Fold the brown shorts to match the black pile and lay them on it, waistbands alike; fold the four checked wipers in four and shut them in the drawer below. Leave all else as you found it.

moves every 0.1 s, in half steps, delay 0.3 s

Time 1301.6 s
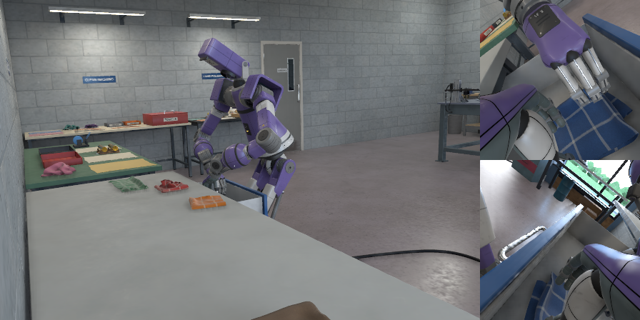C511 R467641768503600496557495418049t515515625i521578626m504579625r487580622e439577858 L459641741503600495560495421039t515481624i521426625m504426625r487425622e531563691

R506500494498502499500 L507500492
R506500494 L509500491
R506500494 L509500491
R506502494t500499500i500501500m500502500r500501500 L508500490t500501500i500499500m500498500r500499500
R507502495500502500500t500497500i500503500m500503500r500503500 L507500492500502500500
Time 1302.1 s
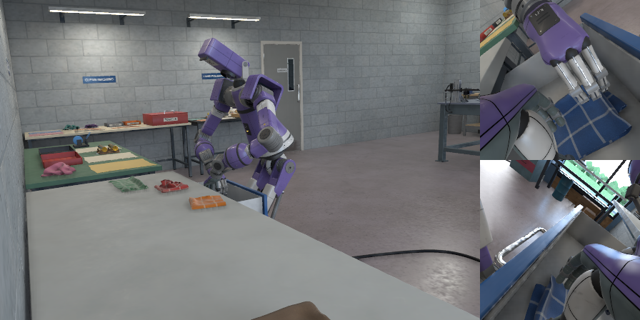C511 R469641766503600495555494417054t515513625i521581626m504581625r487582622e440578858 L461641738503600495560495421043t515482624i521424625m504424625r487424622e533561690

R508500493 L507502492m500499500
R508500493 L508502490
R507500492500502500500 L508502490499500497500
R507500492 L508500490
R507500492t500497500i499503500m500503500r500503500 L507500492t500502500i500498500m500498500r501498500
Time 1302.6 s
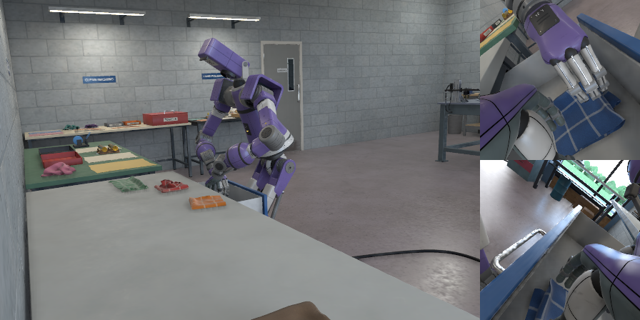C511 R471641764503600495555494416059t515510625i522584626m504584625r487584622e442579856 L463641736503600495560495420045t515483624i521423625m504423625r487423622e535560689

R508502493500502500500 L506500494
R508502493i500502500e501502494 L506502494m500499500
R509500491 L506502494500502500500r500499500
R509500491498502499500 L506500494
R509502491t500497500i500503500m500503500r500503500 L503500495t500502500i500498500m500499500r500498500
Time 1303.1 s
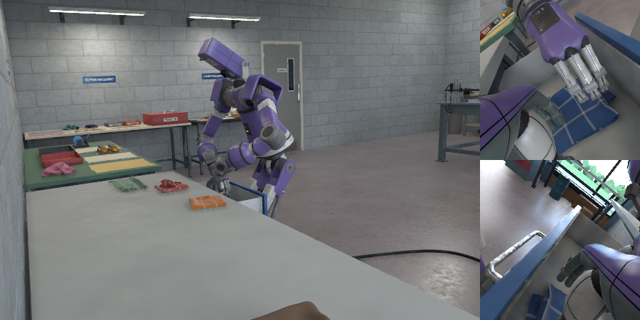C511 R473642762503600495553494416064t515508625i521586626m504586625r487587622e443581855 L465642734504600495560494420048t515484624i521422625m504421625r488421622e536559688

R508500493 L502500496
R508500493500502500500
R508502493 L501500498m500499500
R508502490e516510495 L501502498498502499500
R508502490500502500500 L501504498
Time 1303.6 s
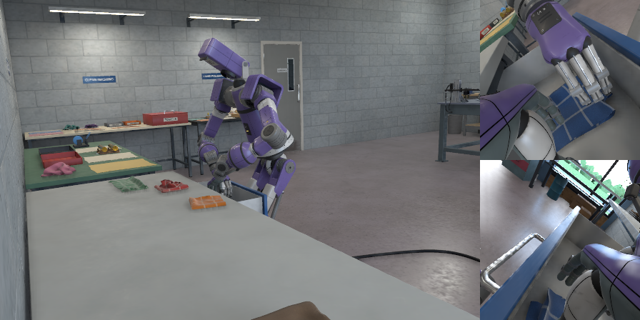C511 R475642760504600495552493415069t515505625i521589626m504589625r487590622e445582853 L466642732504600495559494419051t515486624i522420625m504420625r488419622e536558688

R508504493 L500504500
R507506495e515506497 L502506501
R506508494e515508497 L502508501
R506508494 L500508500
R507508495 L500508500
